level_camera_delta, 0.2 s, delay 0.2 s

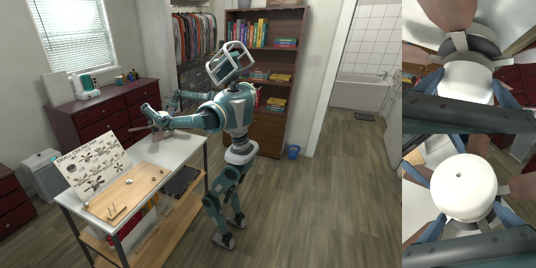R -315 734 1645, -48 78 -39, -64 -1 77, 102. L -382 734 1547, 20 77 61, -95 -1 32, 103. Base. Camera 906, -2 49 87, 100 4 0

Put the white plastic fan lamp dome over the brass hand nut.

R497501492498498501499 L506502507502501500498 B500500500
